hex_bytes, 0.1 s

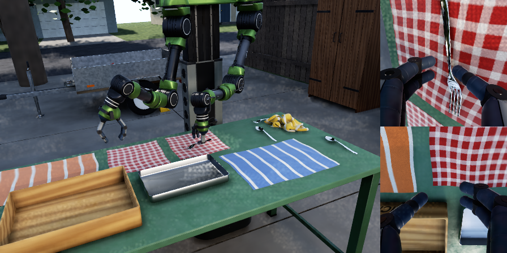R -360 512 1134, 0 100 0, 88 1 47, 45, tips 0 -32 145, 12 31 147, -12 31 147. L 9 635 1345, -20 86 47, 33 51 -79, 24, tips 0 21 146, 12 -20 147, -12 -20 147. Base. Camera 673, -2 39 92, 100 5 0

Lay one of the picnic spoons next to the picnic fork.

800800800800800800A3F80080080080080080080080080081C7FE7BC7D67FF7E3CC4800800800800800800800800800800800800
